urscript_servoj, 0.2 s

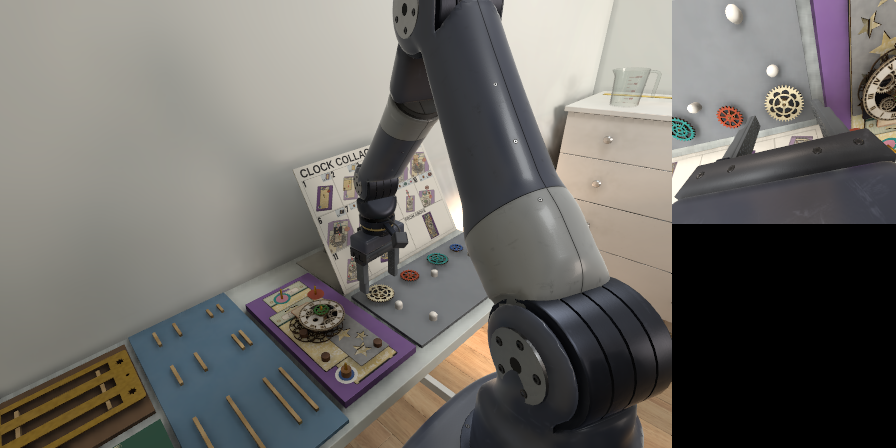R joints 21 45 93 -1 42 -21, 468 -159 55, 0 -1 -100, -2 100 -1, 76. Torso joints 513. Base. Camera -15 310 537, 71 -54 -46, -63 -77 -7
servoj([0.3664, 0.7781, 1.6316, -0.0148, 0.7274, -0.3743])
rq_move(78)
set_torso([0.513])
set_base([0.000, 0.000, 0.0000])

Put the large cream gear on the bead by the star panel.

servoj([0.3652, 0.7942, 1.6441, -0.0158, 0.6996, -0.3633])
set_base([0.000, 0.000, -0.0003])
